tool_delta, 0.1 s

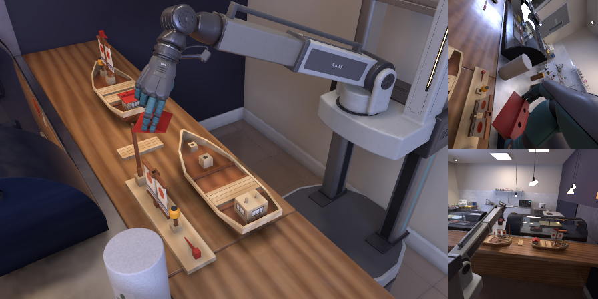R -168 496 803, -34 94 3, -8 0 -100, 79, tips 16 0 122, 24 95 122, 7 94 124, -8 28 64, -17 31 56. Base. Camera 787, 0 60 80, 100 0 0

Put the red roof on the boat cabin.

R500500500500500500485t501518500i499491502m500492500r500500499l500500501 B499532500
